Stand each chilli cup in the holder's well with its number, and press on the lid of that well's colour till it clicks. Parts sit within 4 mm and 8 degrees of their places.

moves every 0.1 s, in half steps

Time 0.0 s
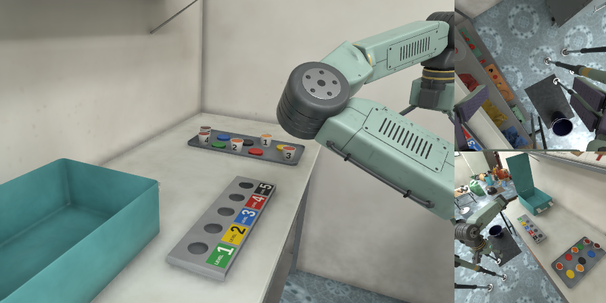C522 R619561425512599503564495423120e538529379

R500500500500500500497
R485498491503492501500
R459496476508482502493
R437494464512474504500
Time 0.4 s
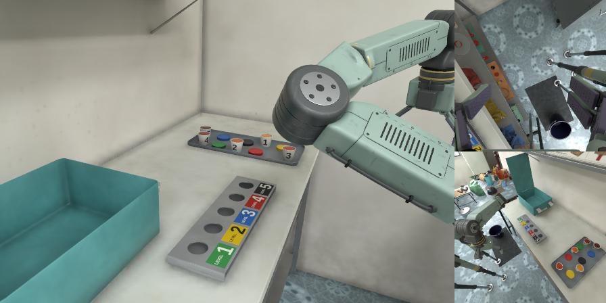C522 R613561422510599508571499429113e536530373

R427494459514468503495
R423492456515466505500
R422492455515466505495
R422492455514466503500e496518380
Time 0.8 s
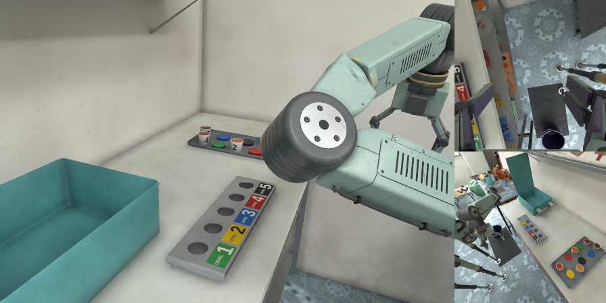C522 R598559413504598520585507447106e530534349

R422492455514464503496e510506362
R423492456513466506500e522504366
R422492455513466506495e534506363
R422492455515466505500e542514372
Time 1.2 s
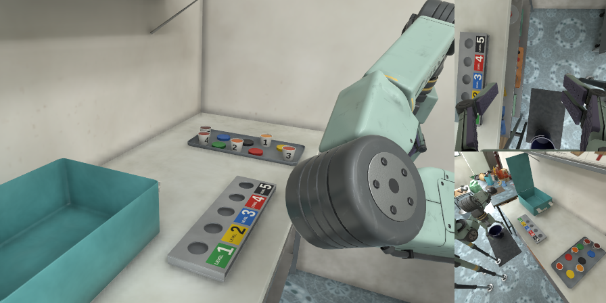C522 R579557402493594532596515476097e534537318

R423492456515466505495e538528396
R423492456515464505500e540534406
R423494456514464503495e555522404
R422492455515464505500e560522411
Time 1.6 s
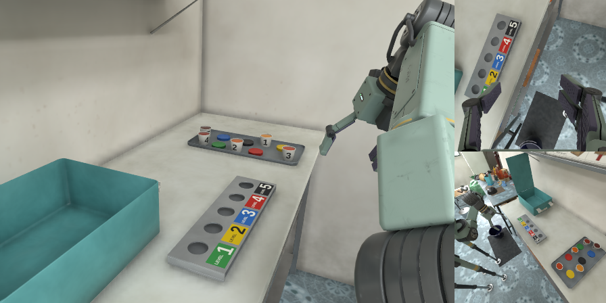C522 R562556392481590539598519504089e544543296

R421492453513466506495e548534430
R423492456513466506500
R421492457515466505495
R421492453515466505500
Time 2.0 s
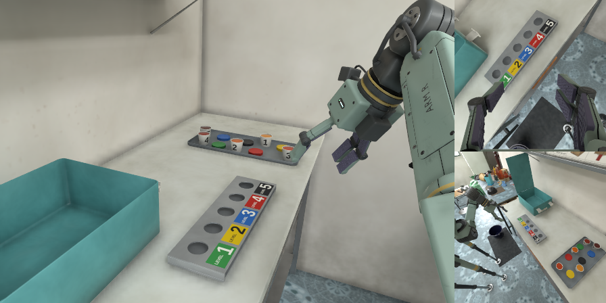C522 R544554382467584543593520531082e554552282

R422492455515464505495
R422492455515464505500
R423492456515466505496
R421492453515464505500
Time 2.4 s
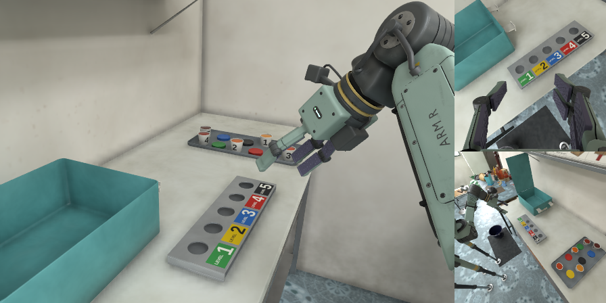C522 R527552372454578542580517557075e562559275

R422492455515464505495
R422490455515466505500
R422490455515466505495
R422492455515464505500
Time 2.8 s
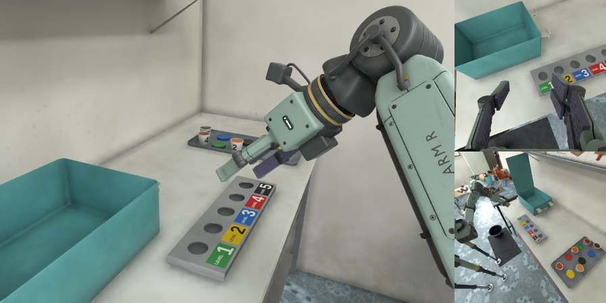C522 R510550361441572536562512577066e566563272

R422492455515464505496
R420492456513466506500
R423492456513466506496e497508502
R430492459515466505500e493510504
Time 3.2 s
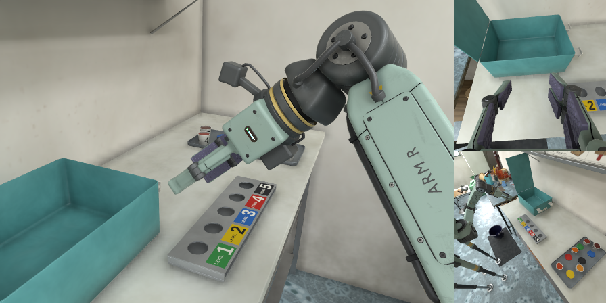C522 R493549351431567527540504592059e567564271

R436492465512470504500
R455494477508480505500
R481498493504492502500
hold
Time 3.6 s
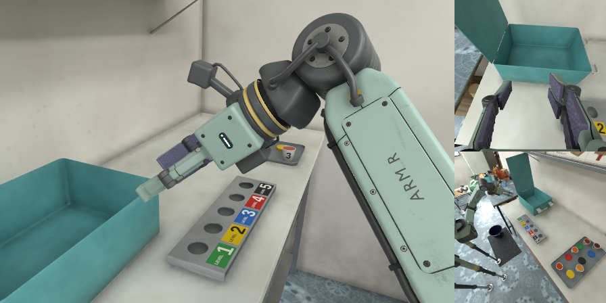C522 R486548346427564522528500596059e566565272

hold
hold
hold
Re503492498
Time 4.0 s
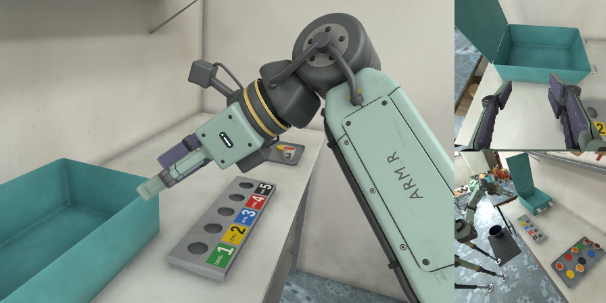C522 R486548347427564522528500596059e566565272

hold
Re542444473
Re561410469
Re584378461
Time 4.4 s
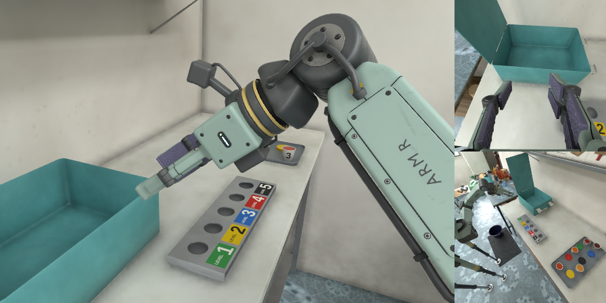C522 R485548347426564521528501596059e571557269

Re571402477
Re554422492
Re553422498
Re551420506
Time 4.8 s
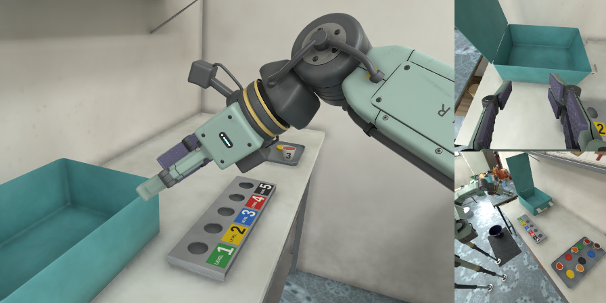C522 R485548347426564522528500596059e585537267

Re550422511
Re535446511
hold
hold
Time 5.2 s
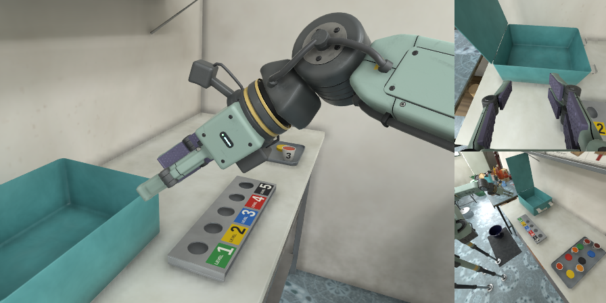C522 R486548347427564522528500596059e592525269

hold
Re495510496
Re486526492
hold
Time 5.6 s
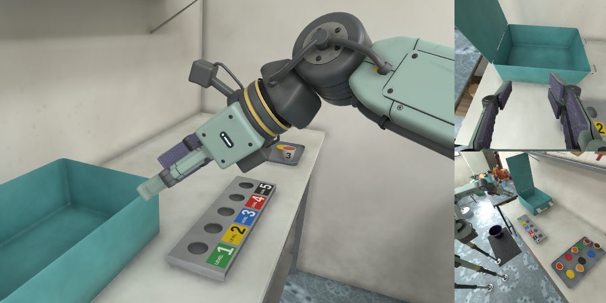C522 R486548347427564522529500596059e590528268

hold
hold
hold
hold
B501496494
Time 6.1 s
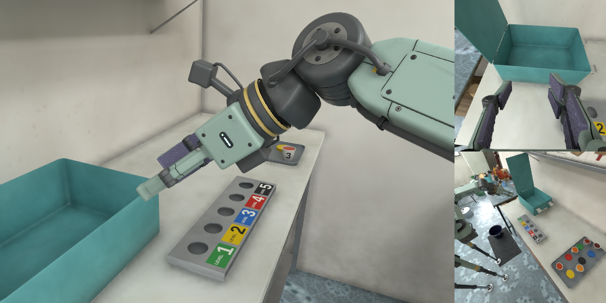C522 R486548347427564522529500596059e590529268

B503489483
B506480471
B508472460
B508467451
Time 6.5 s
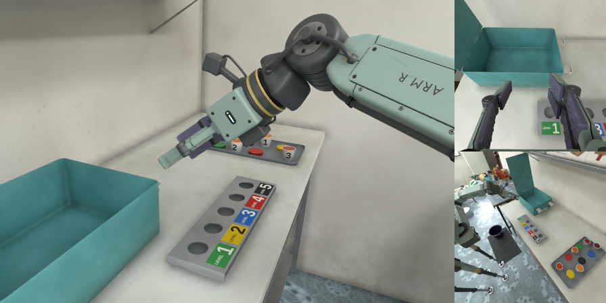C522 R488548369429564528536500593059e586529282

B509464446
B509463446
B509463446
B508467450
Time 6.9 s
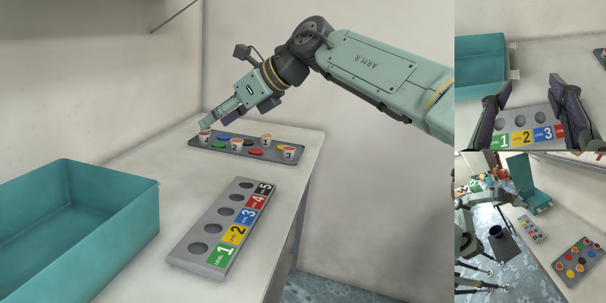C522 R500548415434564539551500586059e582529313

B507473459
R500500496 B506479469
B503488481
B501496492
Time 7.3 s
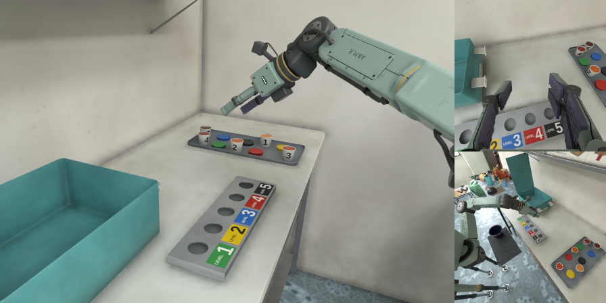C522 R512548442438564545559500580059e582528332

hold
hold
hold
hold
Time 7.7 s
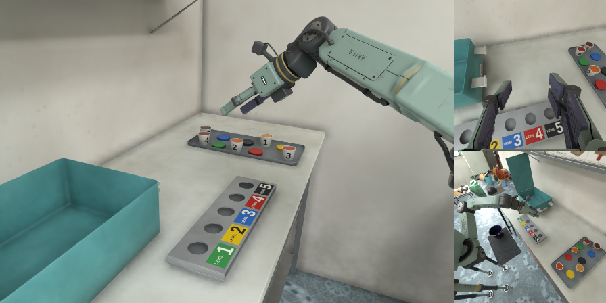C522 R511548441438564546559500580059e582529332

hold
R500502504
R510512527e481502514
R520522554e455516530
R526532578500502500500e446508546
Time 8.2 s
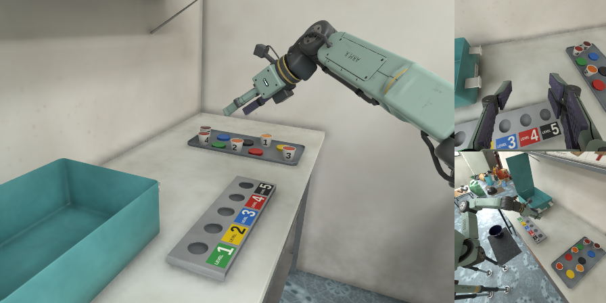C522 R514550448439564546560500580059e577530335

R530536590e447494559
R536538598501502502500e433512570
R534538596e435514576
R532538596e445498582
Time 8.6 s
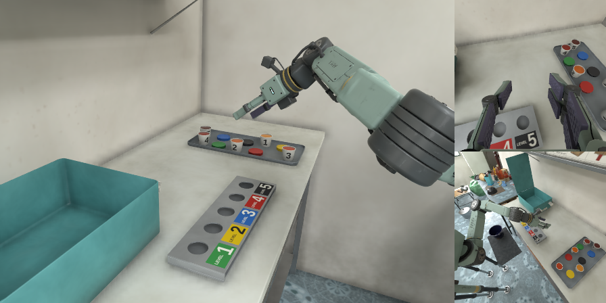C522 R521559468439564547561500580059e564531350

R532536593500502500500
R533538595e450514593
R533538595501502502500e448534598
R534540599
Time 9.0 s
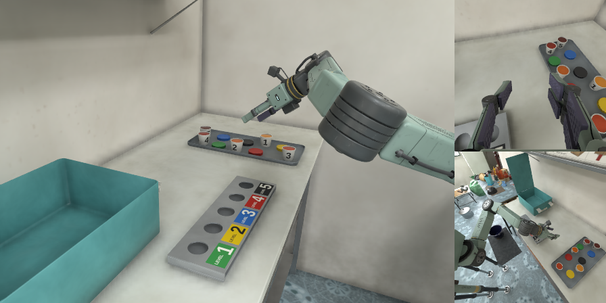C522 R527566487439564547561500579059e553534371

R533538595501502502500
R532536593
R533538595500502500500
R534540596
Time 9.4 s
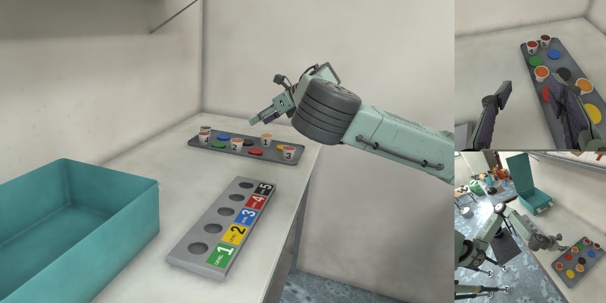C522 R534574508439563548562500578059e548536394

R533538595501502502500
R534538596503504501500
R532538596
R531538594
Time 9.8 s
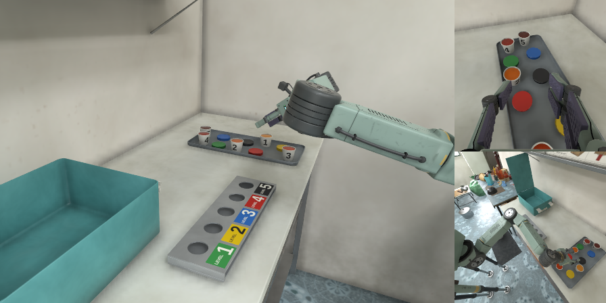C522 R542583529440563549563500577059e548541417

R531538591501502502500e523518594
R525540574e524504572
R515534547e517506546
R508522524
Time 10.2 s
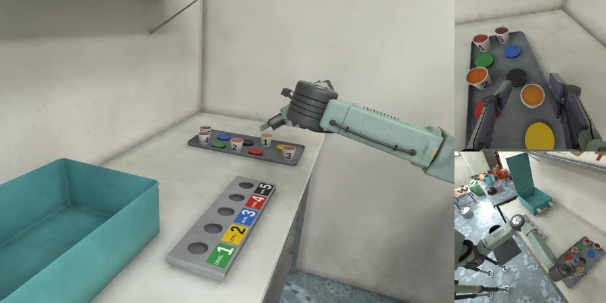C522 R548592547439562550564500577059e553544434

hold
R498500501500502500500
hold
hold
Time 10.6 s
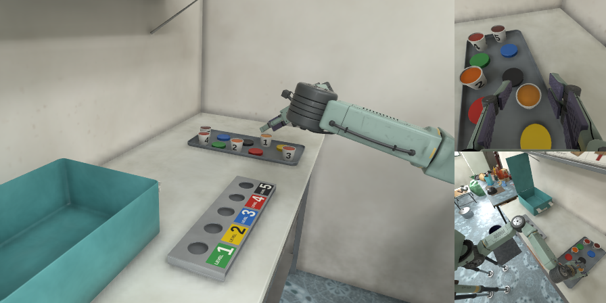C522 R548594549440562550564500577059e554545434

hold
hold
R499498498
hold
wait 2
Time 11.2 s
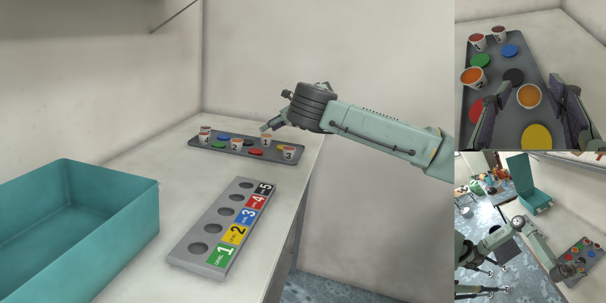C522 R548593549440562550564500577059e553544434

R501522497
R500540496
R499540498
R499528498
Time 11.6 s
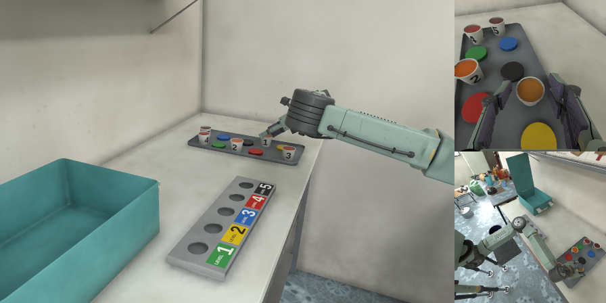C522 R548600548440562550564500577059e553548434

R500514500
hold
hold
R500498500500500500486
hold
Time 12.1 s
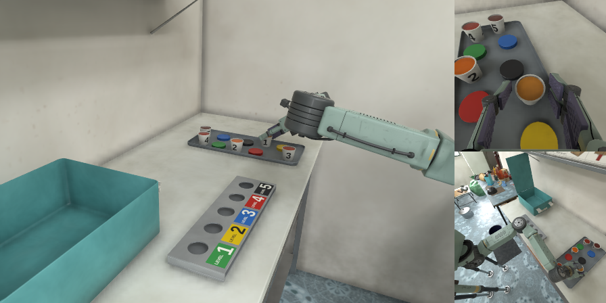C522 R548601548440562550564500577059e553549434

hold
hold
hold
hold
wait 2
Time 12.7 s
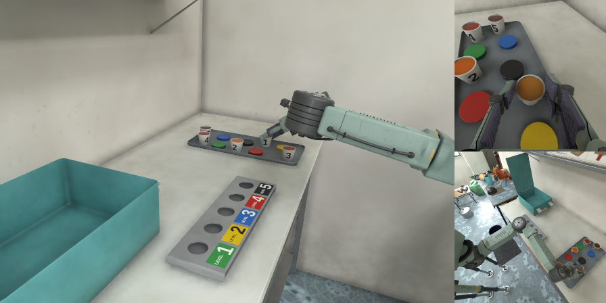C522 R548601548440562550564500577047e553549434

R500470500
R499438494
R490428469500496500500
R479440440500490500500e490458450
